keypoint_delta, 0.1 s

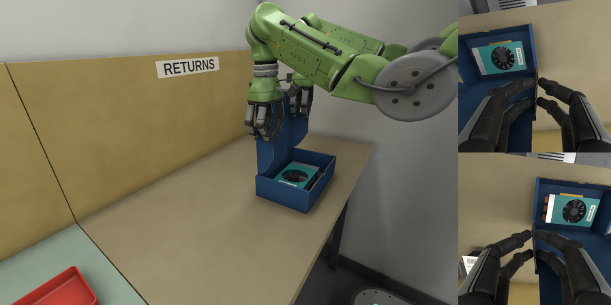R 233 204 741, 0 100 0, -52 0 -85, 3, tips 18 -11 146, 18 8 145, -18 10 146, -18 -9 146. L 84 204 556, 0 100 1, -74 0 -67, 2, tips 18 12 146, 18 -6 144, -18 -8 145, -18 11 145. Base. Camera 1207, -3 41 91, 100 7 0

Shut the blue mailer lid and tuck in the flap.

R504500509496499510503499488t500494500i500507500m500506500r500493500 L493500495487499500509500498t500505499i500493500m500492500r500506500 B500500500
